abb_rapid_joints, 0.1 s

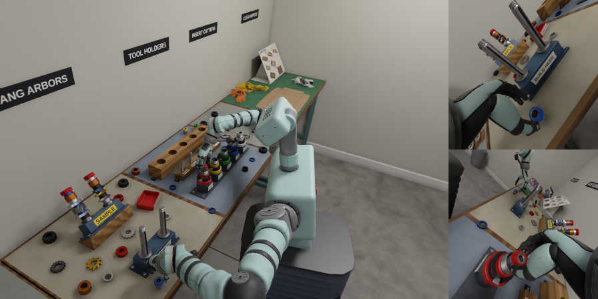R joints 51 84 -32 125 119 -70 6, 434 -214 141, 0 0 -100, 43 90 0, 24, tips 13 21 104, 20 59 105, 5 58 105. L joints 80 107 -89 129 78 -33 38, 438 331 71, 0 0 -100, -91 42 0, 43, tips 13 -11 105, 20 -67 105, 5 -67 105. Torso joints 184. Base. Camera 138 920 1002, 15 -82 -55, -97 -22 6
T_ROB_R: MoveAbsJ [51.4,84.1,-31.8,124.9,119.3,-69.6,5.6], vmax, fine, tool0;
T_ROB_R: g_MoveTo 24.1;
T_ROB_R: Set_thumb [12.5,21.4,104.4];
T_ROB_R: Set_index [19.9,58.6,105.5];
T_ROB_R: Set_middle [4.6,57.6,105.0];
T_ROB_L: MoveAbsJ [79.5,106.7,-89.2,129.3,78.2,-32.6,38.2], vmax, fine, tool0;
T_ROB_L: g_MoveTo 43.4;
T_ROB_L: Set_thumb [12.9,-11.3,104.5];
T_ROB_L: Set_index [19.7,-67.2,105.4];
T_ROB_L: Set_middle [5.4,-67.5,105.3];
Set_torso [183.7];
Set_base [0.0,0.0,0.0];

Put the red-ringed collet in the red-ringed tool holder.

T_ROB_R: MoveAbsJ [50.4,83.5,-32.2,124.9,117.7,-68.9,5.2], vmax, fine, tool0;
T_ROB_R: g_MoveTo 9.3;
T_ROB_R: Set_thumb [13.8,37.8,99.5];
T_ROB_R: Set_index [18.6,49.5,103.4];
T_ROB_R: Set_middle [4.6,49.9,102.1];
T_ROB_L: Set_thumb [12.9,-11.2,104.5];
T_ROB_L: Set_middle [5.4,-67.3,105.3];
Set_base [0.0,0.1,0.0];
